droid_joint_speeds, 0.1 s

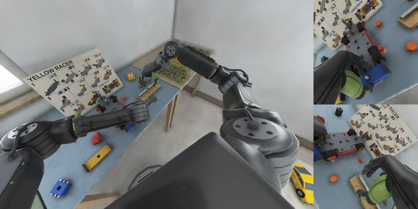R joints 58 59 -46 101 86 -71 -16, 502 -253 186, 2 1 -100, 64 77 2, 38, tips 15 20 124, 24 73 125, 6 74 125, -10 40 66, -21 39 60. L joints 75 -2 -98 100 44 -106 120, 397 -78 71, -2 1 -100, -94 -34 1, 27, tips 15 -25 124, 24 -67 125, 6 -68 125, -10 -43 56, -22 -42 51. Torso joints 360. Base. Camera 87 -42 582, 53 -33 -78, -53 -85 0

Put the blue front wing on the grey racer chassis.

[0.00, 0.00, 0.00, 0.00, 0.00, 0.00, 0.00, 0.60, 0.000, 0.000, 0.000, 0.000, 0.000, 0.000, 0.000, 0.000, 0.000, 0.000, 0.000, 0.000, 0.000, 0.000, 0.000, 0.00, 0.00, 0.00, 0.00, 0.00, 0.00, 0.00, 0.66, 0.000, 0.023, 0.000, 0.000, -0.021, 0.002, 0.000, -0.022, 0.000, 0.000, 0.000, 0.000, 0.000, 0.000, 0.000, 0.000, 0.000, 0.000, 0.00]
